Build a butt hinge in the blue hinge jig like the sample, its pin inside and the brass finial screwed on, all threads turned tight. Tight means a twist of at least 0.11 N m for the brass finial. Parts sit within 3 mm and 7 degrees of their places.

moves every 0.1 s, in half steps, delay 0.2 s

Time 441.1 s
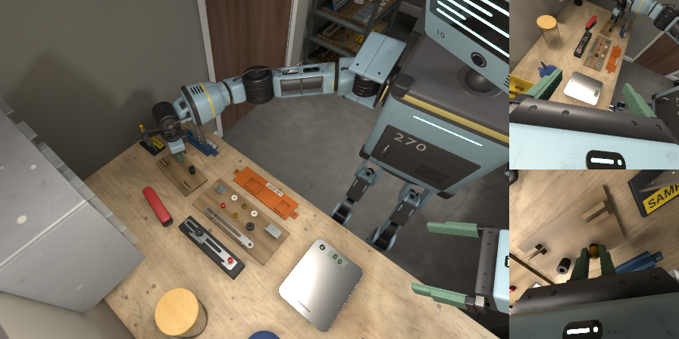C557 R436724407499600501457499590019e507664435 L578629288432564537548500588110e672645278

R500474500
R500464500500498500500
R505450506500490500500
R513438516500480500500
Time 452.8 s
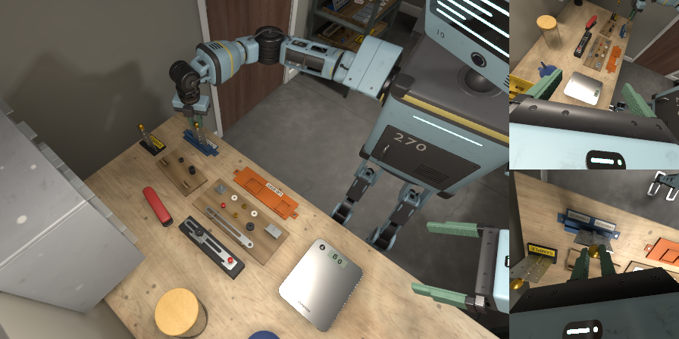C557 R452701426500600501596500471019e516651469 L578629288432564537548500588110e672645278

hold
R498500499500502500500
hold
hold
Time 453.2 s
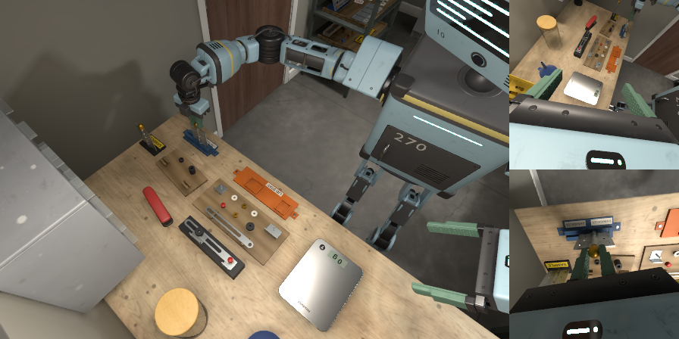C557 R452701427499600500584501445019e516651470 L578629288432564537548500588110e672645278

R500500500499500502510
hold
hold
hold
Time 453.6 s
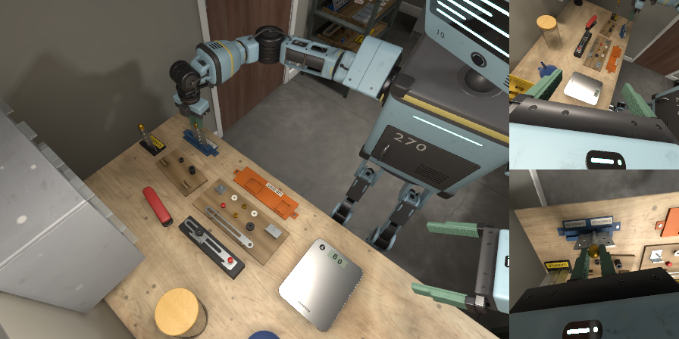C557 R452701427499600500583501445019e516651470 L578629288432564537548500588110e672645278

hold
hold
hold
hold
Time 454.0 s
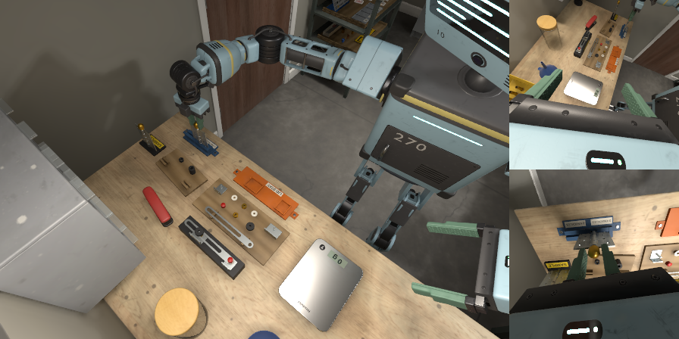C557 R452701426499600500583501445029e516651470 L578629288432564537548500588110e672645278

R500500500500474500500
R500500500500430500500
R500500500500402500500
R500500500502394501500
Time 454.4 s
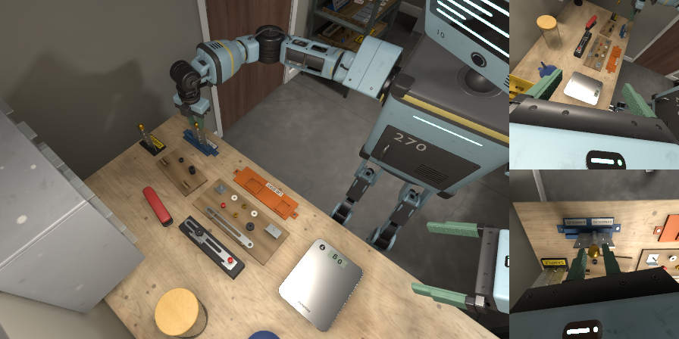C557 R452701426499600500591501458029e516651470 L578629288432564537548500588110e672645278

R500500500502392501500
R500500500500392500500
R500500500500392500500
R500500500500390500500
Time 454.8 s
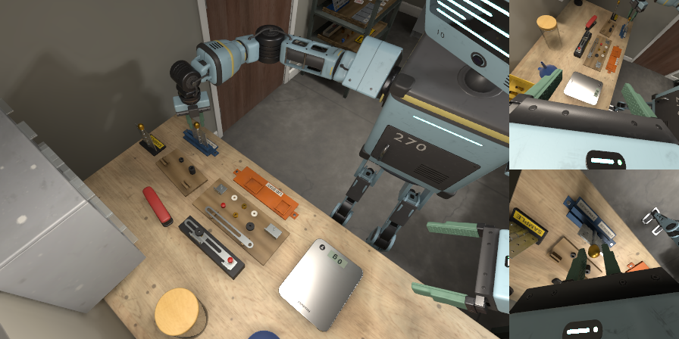C557 R452701426499600500593501536029e516651470 L578629288432564537548500588110e672645278

R500500500502392501500
R500500500502392501500
R500500500500390500500
R500500500500390500500
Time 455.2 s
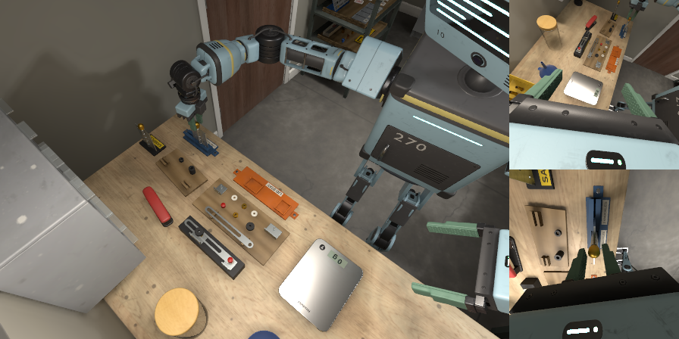C557 R452702426499600500537500593029e516651470 L578629288432564537548500588110e672645278

R500500500500392500500
R500500500500390500500
R500500500500390500500
R500500500500392500500
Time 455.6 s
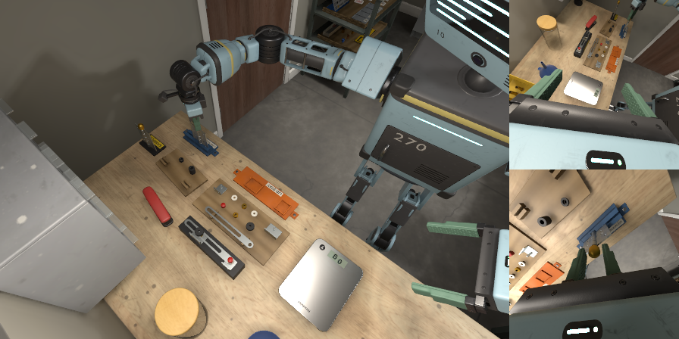C557 R452701426500600500457500590029e516651470 L578629288432564537548500588110e672645278

R500500500500392500500
R500500500500392500500
R500500500499392502500
R500500500499392502500
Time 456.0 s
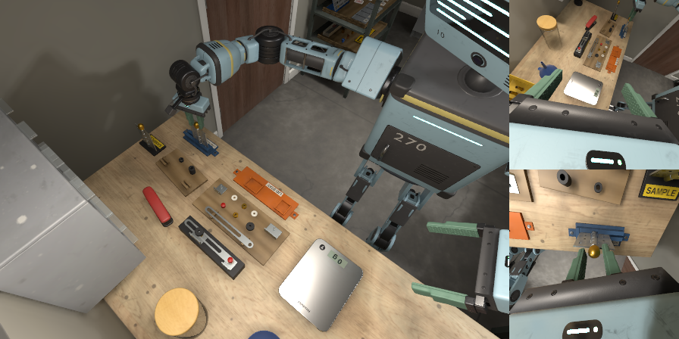C557 R452701426500600500404500530029e516651470 L578629288432564537548500588110e672645278

R500500500502390501500
R500500500502390501500
R500500500500392500500
R500500500500392500500
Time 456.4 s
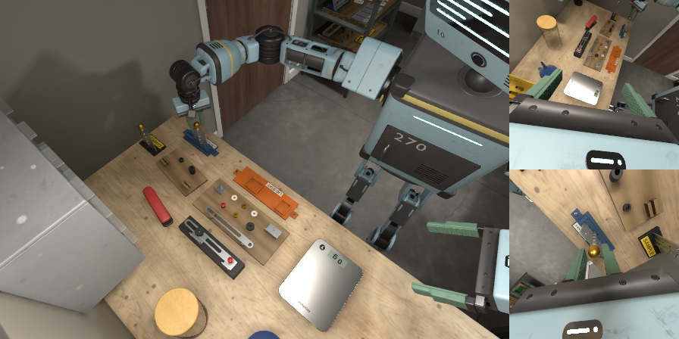C557 R452701426500600500413500450029e516651470 L578629288432564537548500588110e672645278

R500500500500390500500
R500500500502392501500
R500500500502392501500
R500500500500392500500
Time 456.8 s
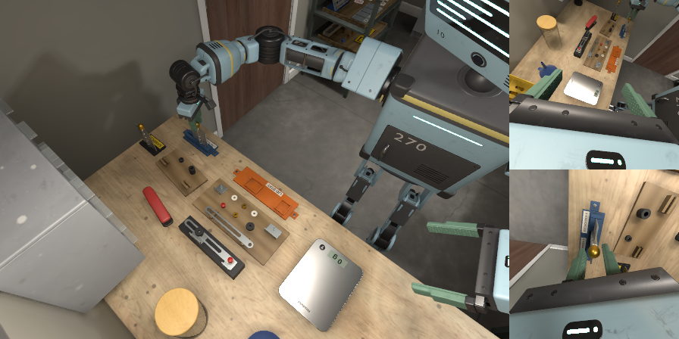C557 R452701426500600500478500403029e516651470 L578629288432564537548500588110e672645278

R500500500500416500500
R500500500500458500500
R500500500
hold
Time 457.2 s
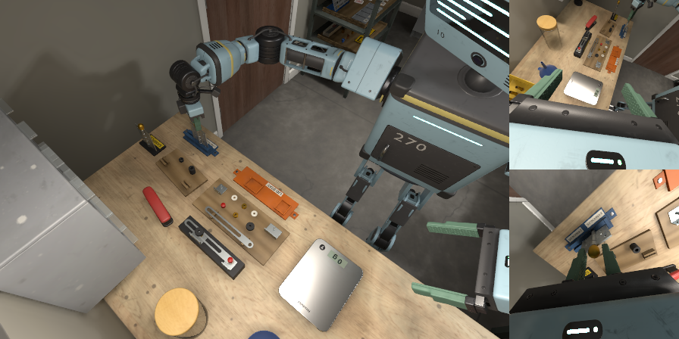C557 R452701426500600500545500411029e516651470 L578629288432564537548500588110e672645278

R500500500500502500471
hold
hold
hold
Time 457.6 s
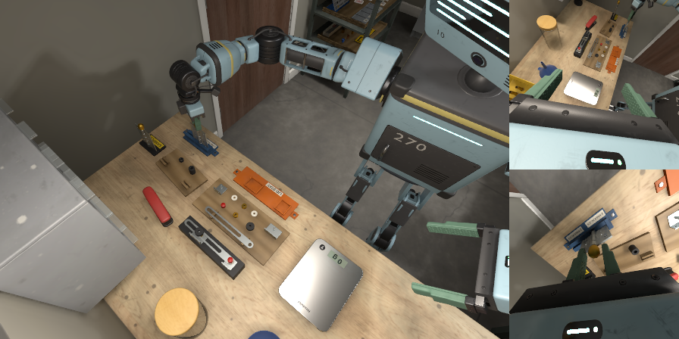C557 R452701426500600500545500411021e516651470 L578629288432564537548500588110e672645278

R500500500500506500500
R500500500500544500500
R500500500500588500500
R500500500500606500500
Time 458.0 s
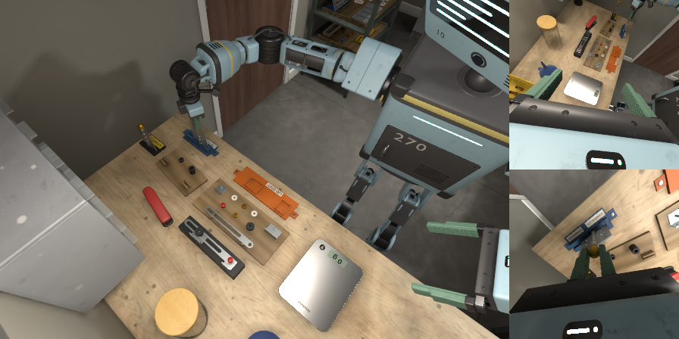C557 R452701426500600500539500408019e516651470 L578629288432564537548500588110e672645278

R500500500500608500500
R501500498498608499500
R501500498498608499500
R500500500498608499500
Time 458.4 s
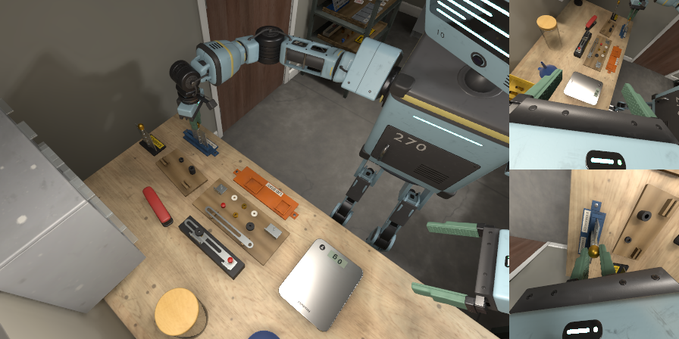C557 R452701426500600500462500407019e516651470 L578629288432564537548500588110e672645278

R500500500498610499500
R501500498498610499500
R499500497498610499500
R499500497498608499500
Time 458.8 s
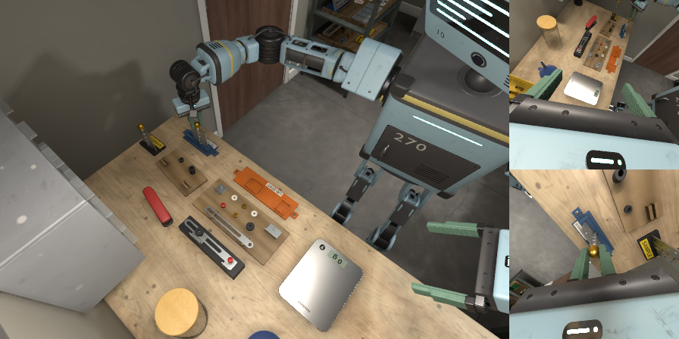C557 R452701427500600500407500464019e516651470 L578629288432564537548500588110e672645278

R500500500498608499500
R500500500500608500500
R500500500500610500500
R501500498498608499500
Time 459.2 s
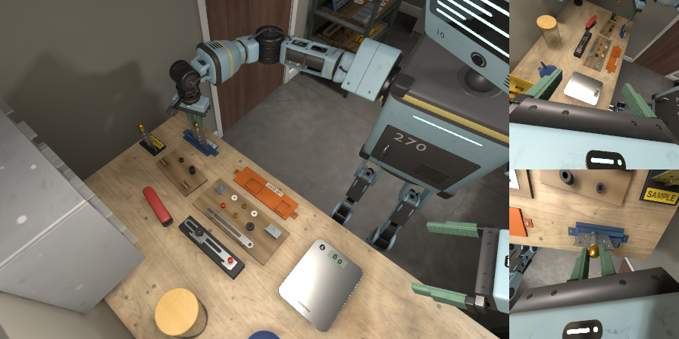C557 R452702426500600500410500544019e516651470 L578629288432564537548500588110e672645278

R500500500498608499500
R500500500498608499500
R500500500498610499500
R499502497500610500500
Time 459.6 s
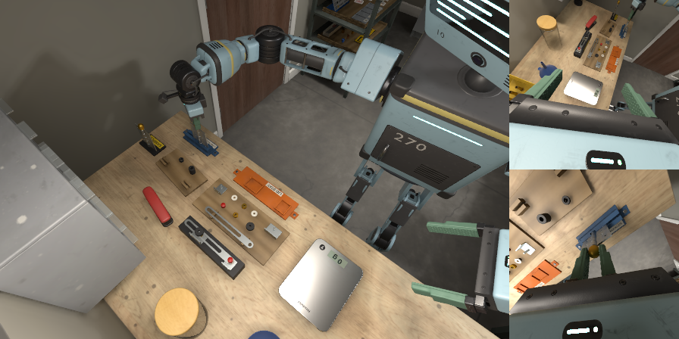C557 R452702427499600500471500596019e516651470 L578629288432564537548500588110e672645278

R499502497500608500500
R498502499498608499500
R500502500497608501500
R500502500497608501500
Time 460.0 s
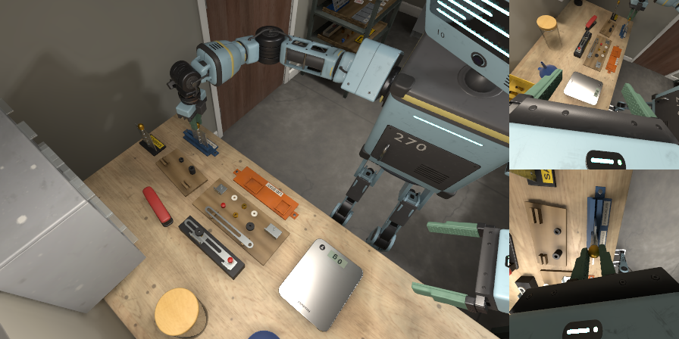C557 R452702426499600501551500586019e516651470 L578629288432564537548500588110e672645278

R498502499498608499500
R498502499498608499500
R498502499500610500500
R500502500500610500500
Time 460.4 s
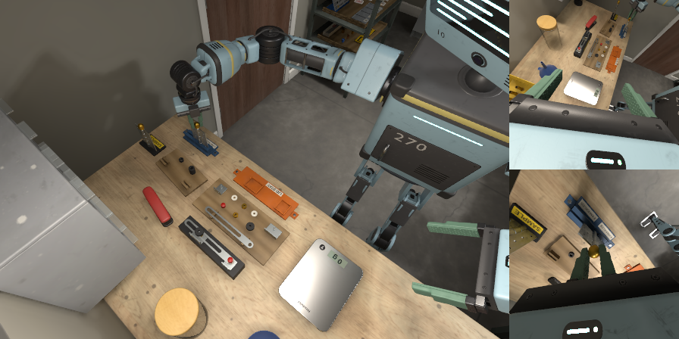C557 R452702426499600500598501522019e516651470 L578629288432564537548500588110e672645278

R500502500500602500500
R500500500500564500500
hold
hold
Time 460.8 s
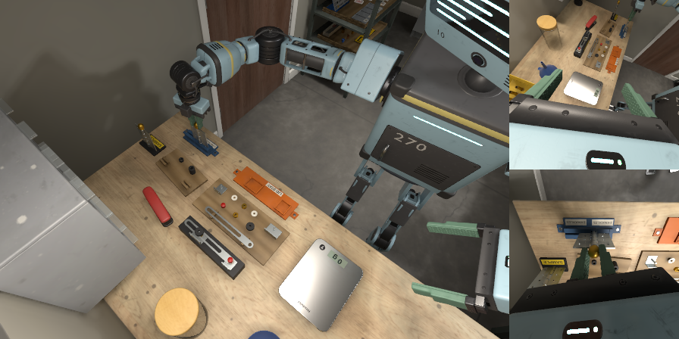C557 R452702426500600501586501449019e516652470 L578629288432564537548500588110e672645278

hold
R498500499499500502510
hold
R500500500500500500500
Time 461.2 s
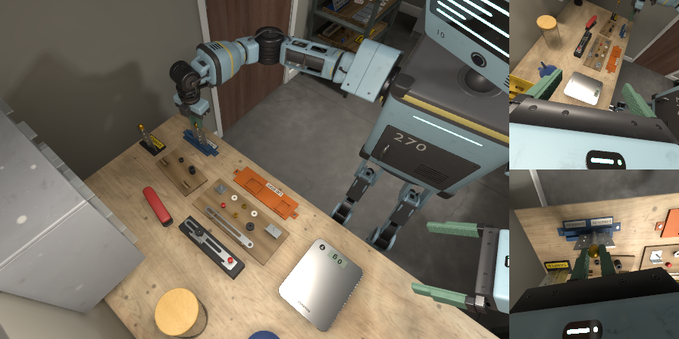C557 R452702426500600501584501445020e516652469 L578629288432564537548500588110e672645278

hold
R500500500500476500500
R500500500500432500500
R500500500500402500500
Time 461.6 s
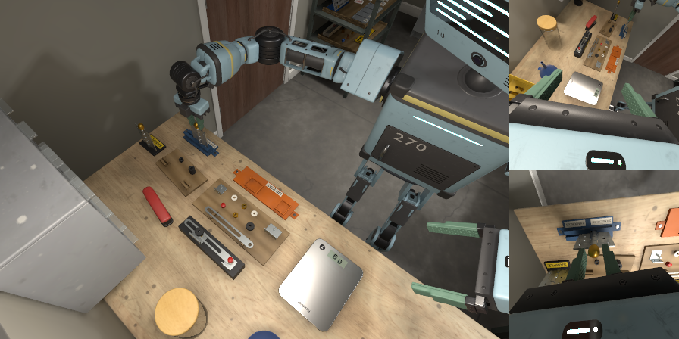C557 R452702426499600500585501447029e516651470 L578629288432564537548500588110e672645278

R500500500500392500500
R500500500502390501500
R500500500502392501500
R500500500500392500500
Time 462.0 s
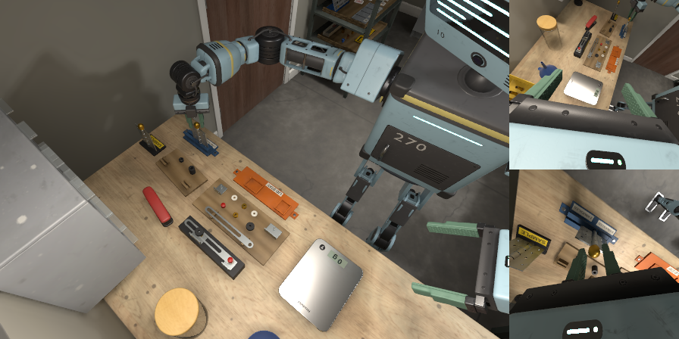C557 R452702426499600500599501517029e516651470 L578629288432564537548500588110e672645278

R500502500500392500500
R500502500500392500500
R500500500500390500500
R500498500499392502500
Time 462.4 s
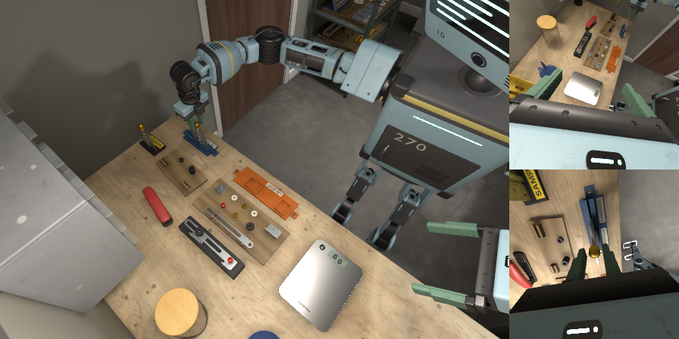C557 R452702426499600500555500584029e516651470 L578629288432564537548500588110e672645278

R500500500499392502500
R500500500500392500500
R500500500502390501500
R498500499502390501500
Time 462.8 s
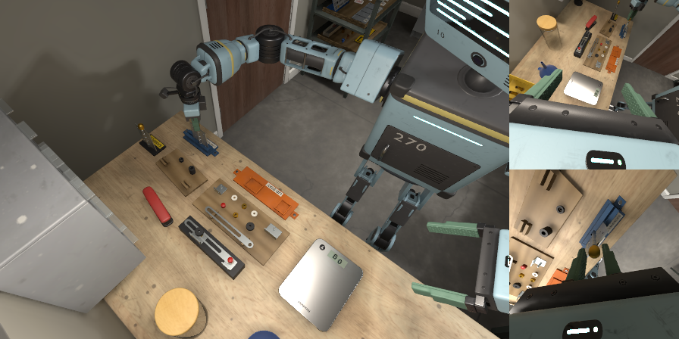C557 R452702426499600499477501597029e516651470 L578628288432564537548500588110e672645278

R500500500500390500500
R500500500500390500500
R500500500500390500500
R500500500500392500500
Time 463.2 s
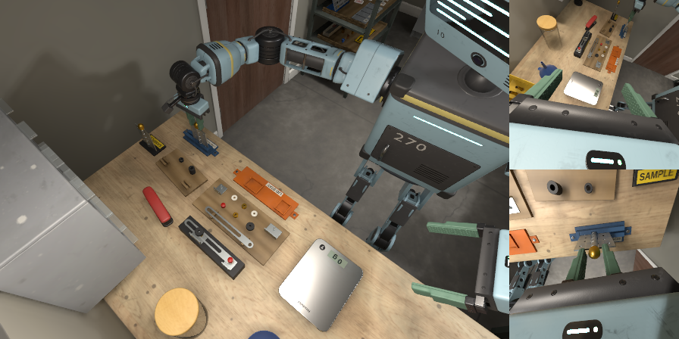C557 R452702426500600499413500549029e516652470 L578629288432564537548500588110e672645278

R500500500500392500500
R500500500500390500500
R500500500500392500500
R500500500499392502500
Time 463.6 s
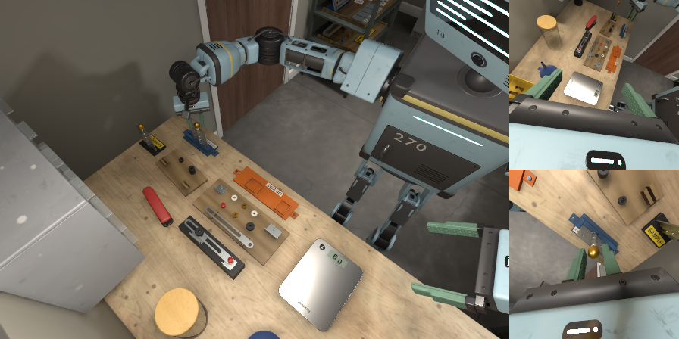C557 R452702426500600500405500469029e516652469 L578629288432564537548500588110e672645278

R500500500499392502500
R500500500502390501500
R500500500502390501500
R500500500500392500500
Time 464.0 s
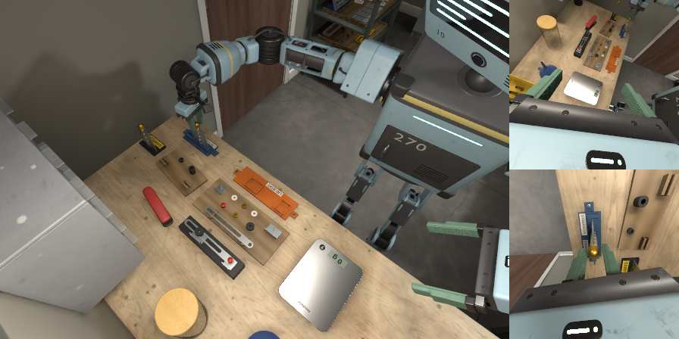C557 R452702426500600500458500409029e516652470 L578629288432564537548500588110e672645278

R500500500500392500500
R500500500502414501500
R500500500502458501500
hold
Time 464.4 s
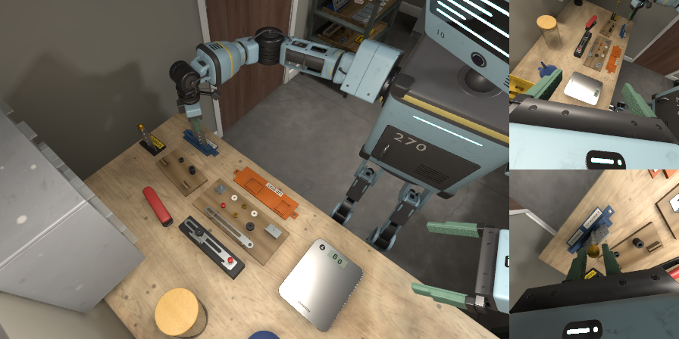C557 R452702426500600500536500407029e516652469 L578629288432564537548500588110e672645278

hold
R500500500500502500471
hold
hold
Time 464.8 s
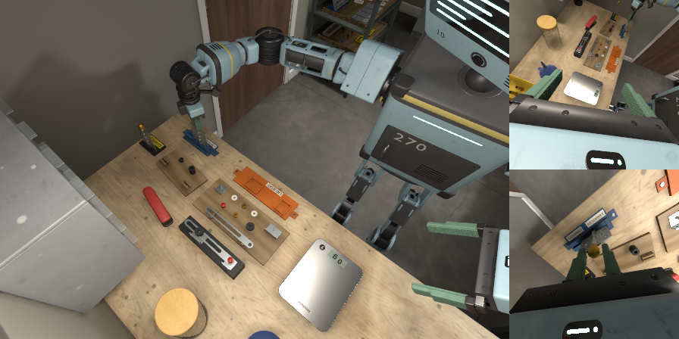C557 R452702426499600501545501411029e516652469 L578629288432564537548500588110e672645278

hold
R500500500500506500500
R500500500498544499500
R500500500498586499500
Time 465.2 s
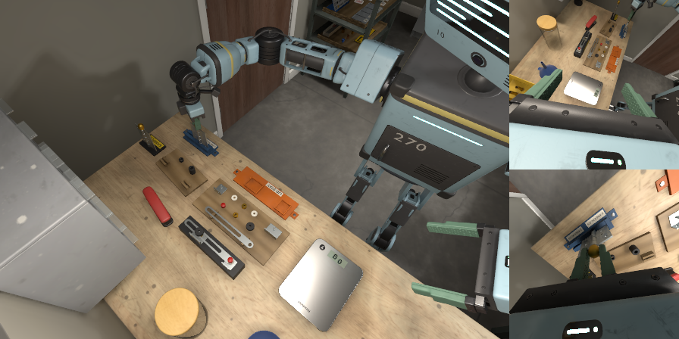C557 R452702426499600501544501410019e516652469 L578629288432564537548500588110e672645278

R501500498500606500500
R501500498500610500500
R501500498498610499500
R501500498498608499500
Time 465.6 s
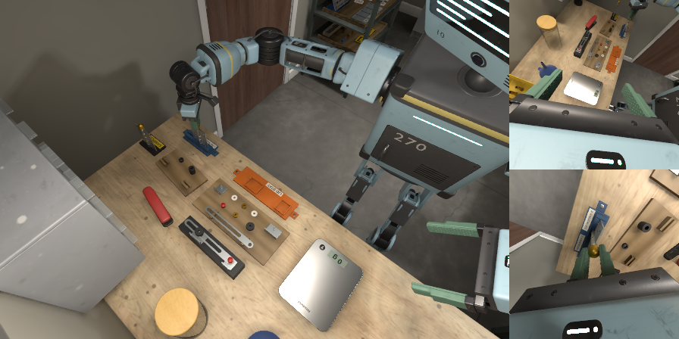C557 R452702426499600501482501402019e516652469 L578629288432564537548500588110e672645278

R501500498498608499500
R501500498497608501500
R501500498497608501500
R501500498498610499500
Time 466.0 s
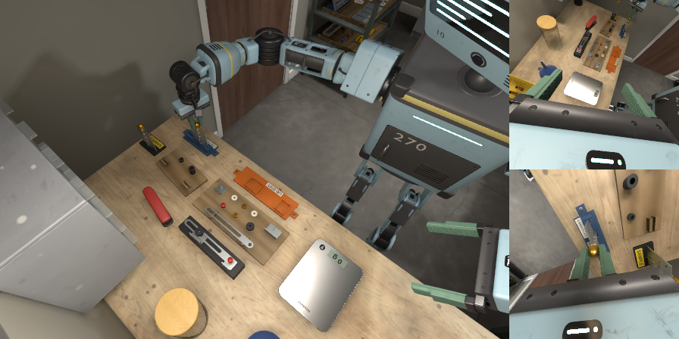C557 R452702426500600501416500446019e516652469 L578629288432564537548500588110e672645278

R499500497498608499500
R498500499498608499500
R500500500498608499500
R501500498498610499500
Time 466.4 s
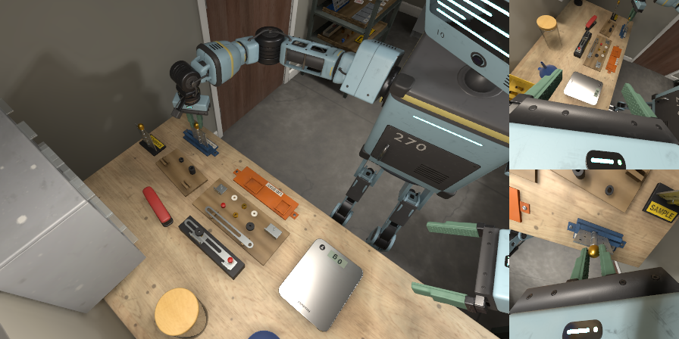C557 R452702426500600500403500524019e516652470 L578629288432564537548500588110e672645278

R501500498500610500500
R498500499498608499500
R498500499497608501500
R500500500499610502500
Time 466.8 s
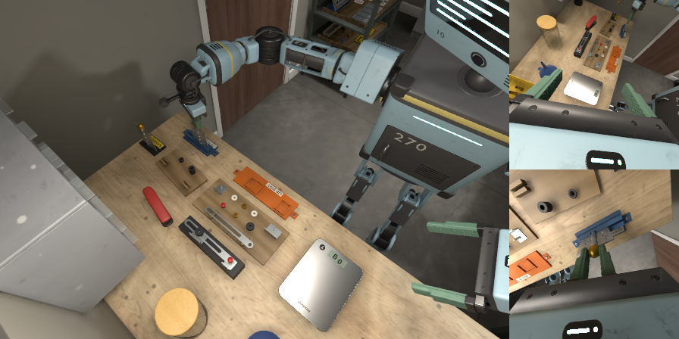C557 R452702426499600500452500588019e516652470 L578629288432564537548500588110e672645278

R500500500500610500500
R498500499498610499500
R498500499498608499500
R498500499498608499500
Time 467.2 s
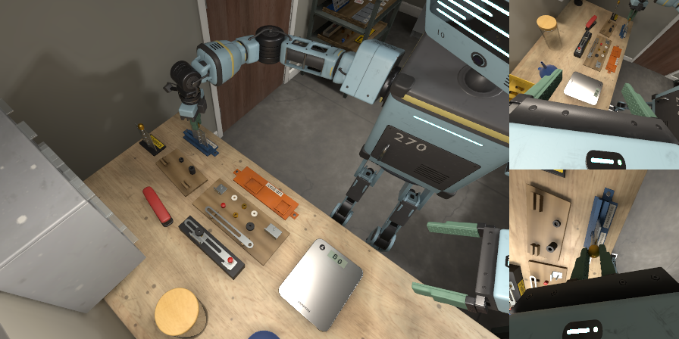C557 R452702426499600500532500595019e516651470 L578629288432564537548500588110e672645278

R500500500500610500500
R501500498499610502500
R500500500499610502500
R498500499498608499500
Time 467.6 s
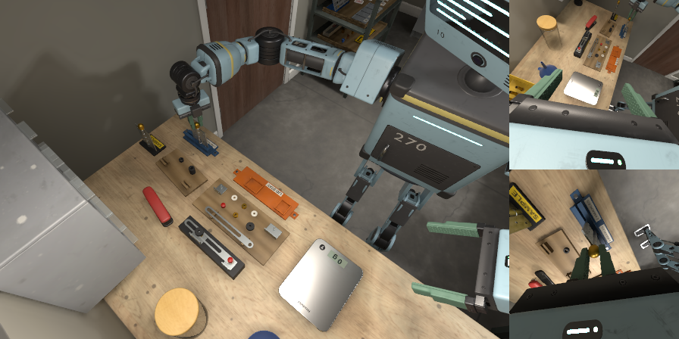C557 R452702426499600501591500541019e516652470 L578629288432564537548500588110e672645278

R498500499498608499500
R498500499500602500500
R500500500500564500500
hold
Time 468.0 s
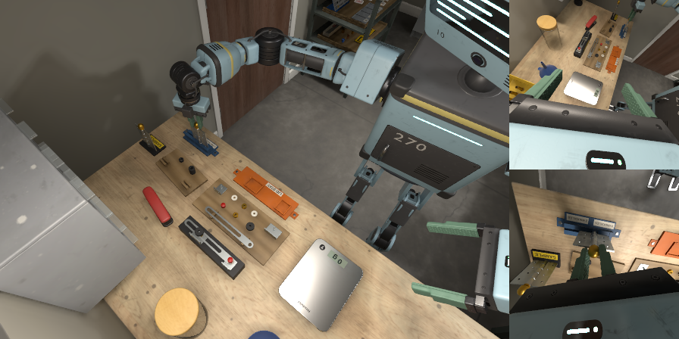C557 R452702426500600501592501462019e516652469 L578629288432564537548500588110e672645278

hold
hold
R500500500499500502510
hold
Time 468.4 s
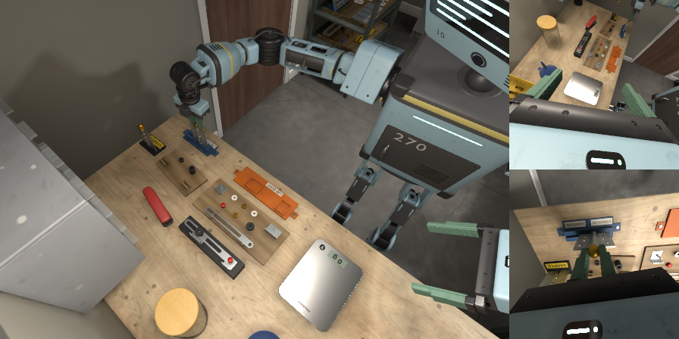C557 R452702426500600501584501445019e516652469 L578629288432564537548500588110e672645278

R500500500500500500500
hold
R498500499500476500500
R500500500500434500500
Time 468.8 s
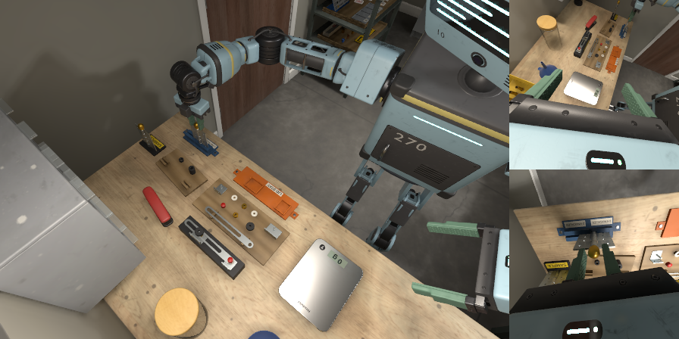C557 R452702426499600500584501445029e516652470 L578629288432564537548500588110e672645278

R500500500500406500500
R500500500500398500500
R500500500500398500500
R500500500502396501500
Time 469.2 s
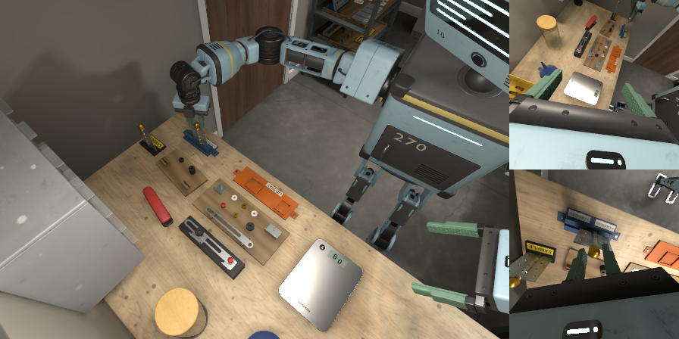C557 R452702426499600500600501494029e516652470 L578629288432564537548500588110e672645278

R500500500501396503500
R500500500500396500500
R500500500500396500500
R498502499500396500500
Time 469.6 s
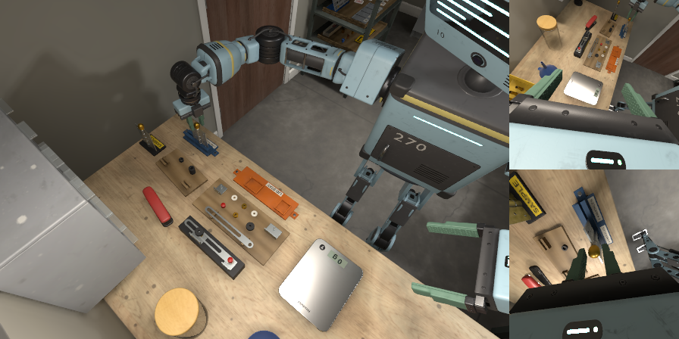C557 R452702426499600500575501566029e516651470 L578629288432564537548500588110e672645278

R500500500500396500500
R500500500499396502500
R500500500501396503500
R501500498502396501500
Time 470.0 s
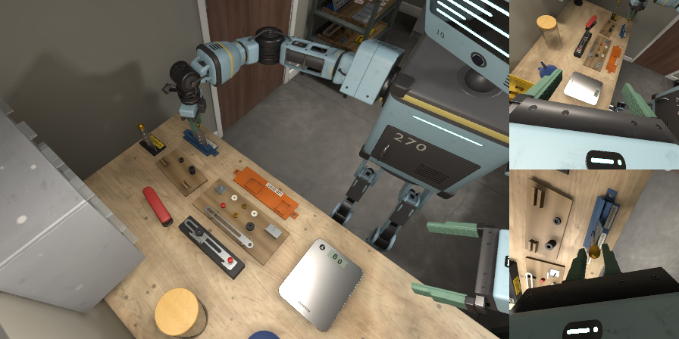C557 R452702426500600499506501600029e516652470 L578629288432564537548500588110e672645278

R500500500500394500500
R500500500500396500500
R500500500500396500500
R500500500500396500500
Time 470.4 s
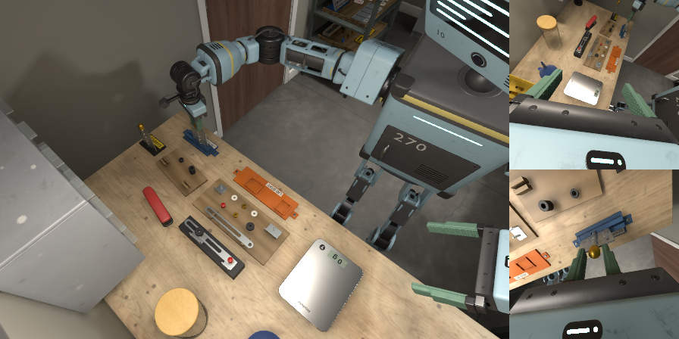C557 R452702426499600499433500575029e516651470 L578629288432564537548500588110e672645278

R500500500500396500500
R500500500500396500500
R500500500500398500500
R500500500502396501500
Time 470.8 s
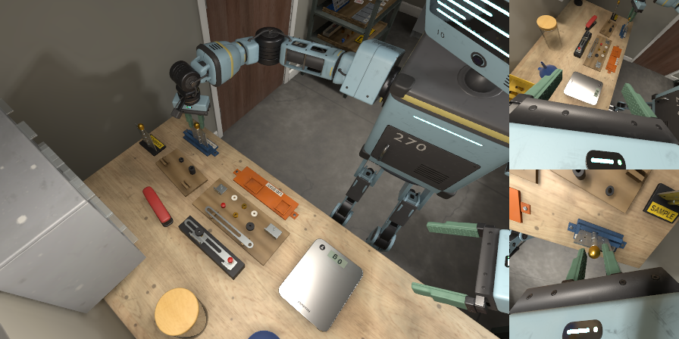C557 R452702426500600499400500506029e516652470 L578629288432564537548500588110e672645278

R500500500501396503500
R500500500500396500500
R502500501500396500500
R500500500500396500500
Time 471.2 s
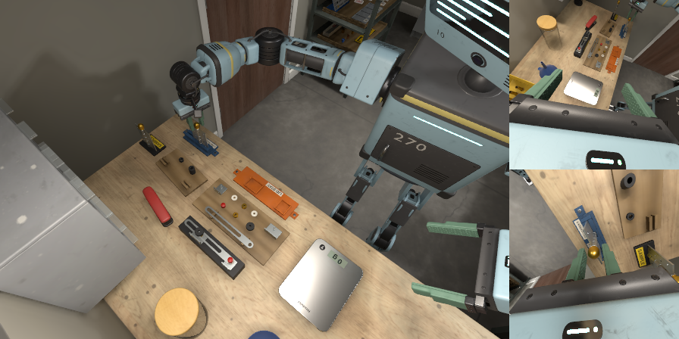C557 R452702426500600500426500433029e516652469 L578629288432564537548500588110e672645278

R499498502500396500500
R500500500500396500500
R500500500502420501500
R500500500502462501500
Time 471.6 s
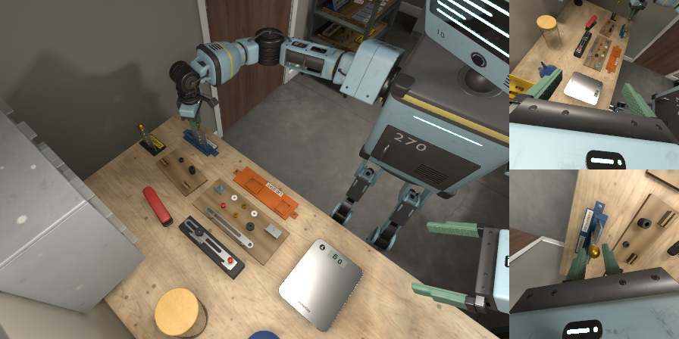C557 R452702426500600500495500400029e516653469 L578629288432564537548500588110e672645278

R500500500500490500500
R500500500
hold
R500500500500502500471
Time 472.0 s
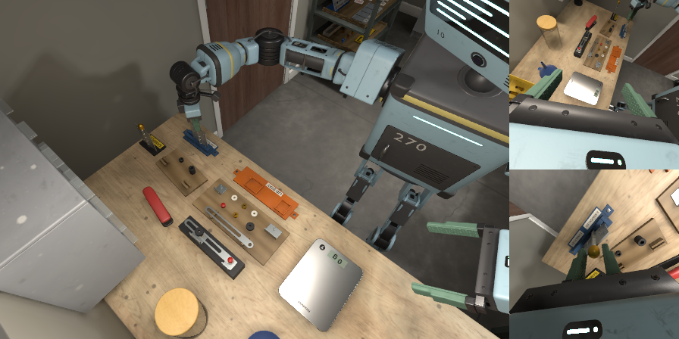C557 R452702426500600500522501402029e516652469 L578629288432564537548500588110e672645278

hold
hold
hold
R500500500500506500500
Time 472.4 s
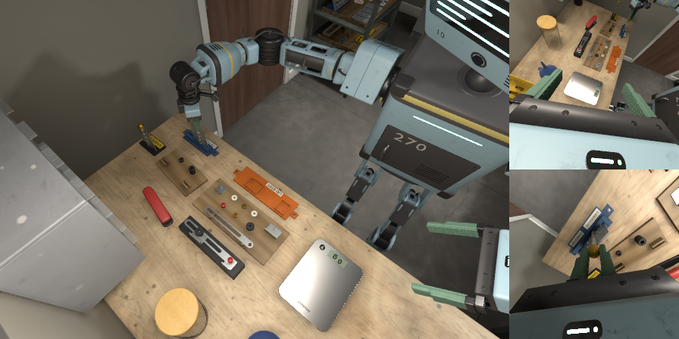C557 R452702426500600500521501402020e516652469 L578629288432564537548500588110e672645278

R500500500500542500500
R500500500500582500500
R500500500498600499500
R500502500498604499500
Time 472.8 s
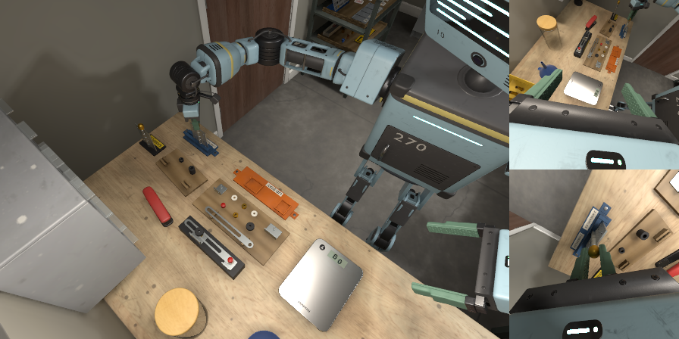C557 R452702426500600500500500400019e516652469 L578629288432564537548500588110e672645278

R501502498500602500500
R501502498500602500500
R501502498498604499500
R498502499498602499500
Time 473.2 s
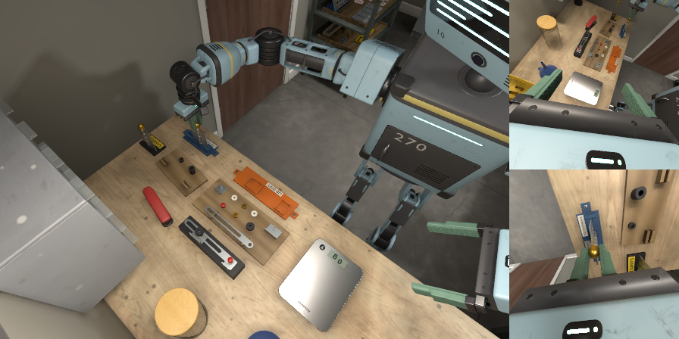C557 R452702426500600501430500429019e516652469 L578628288432564537548500588110e672645278

R498502499498602499500
R499502497498604499500
R501502498498602499500
R500502500500602500500
